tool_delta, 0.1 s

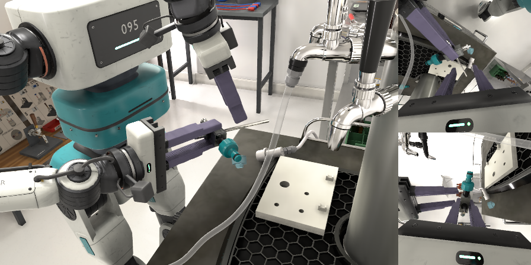R 0 359 556, 80 8 59, -10 100 -1, 26. L 45 321 590, 31 94 17, -21 -10 97, 52. Base. Camera 1417, -4 54 84, 100 7 0

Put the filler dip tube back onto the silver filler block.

R504494496485499509474 L498512509497506531500 B500500500
